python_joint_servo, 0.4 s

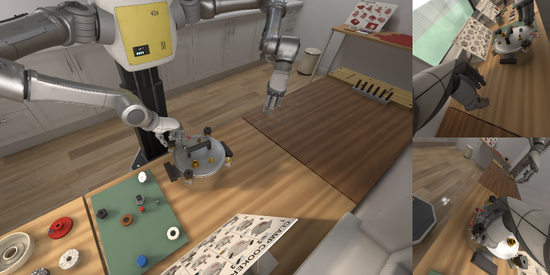R joints 81 67 -107 133 68 -23 3, 469 -127 157, 0 -1 -100, 9 100 -1, 24, tips 15 30 134, 26 71 134, 6 71 135, -12 47 60. L joints 71 80 -82 118 90 -35 -2, 603 270 232, 0 0 -100, -57 82 0, 32, tips 15 -27 135, 26 -74 136, 7 -75 136, -11 -43 71. Torso joints 801. Base. Camera 956 -342 703, -55 44 -71, 61 79 2
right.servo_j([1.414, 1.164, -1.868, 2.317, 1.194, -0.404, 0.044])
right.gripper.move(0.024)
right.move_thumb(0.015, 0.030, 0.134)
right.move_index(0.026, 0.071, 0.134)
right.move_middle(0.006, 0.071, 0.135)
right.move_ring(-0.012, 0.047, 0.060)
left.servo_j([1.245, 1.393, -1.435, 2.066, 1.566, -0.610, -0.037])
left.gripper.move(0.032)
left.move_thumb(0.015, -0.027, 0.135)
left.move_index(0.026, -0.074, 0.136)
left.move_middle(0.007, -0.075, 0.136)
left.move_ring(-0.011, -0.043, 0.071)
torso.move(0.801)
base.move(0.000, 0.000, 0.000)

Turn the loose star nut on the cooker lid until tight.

right.servo_j([1.329, 1.185, -1.800, 2.338, 1.037, -0.452, 0.218])
right.gripper.move(0.010)
right.move_thumb(0.016, 0.062, 0.121)
right.move_index(0.024, 0.057, 0.130)
right.move_middle(0.006, 0.056, 0.129)
left.servo_j([1.245, 1.393, -1.435, 2.068, 1.563, -0.611, -0.034])
left.move_thumb(0.014, -0.027, 0.134)
left.move_middle(0.007, -0.075, 0.135)
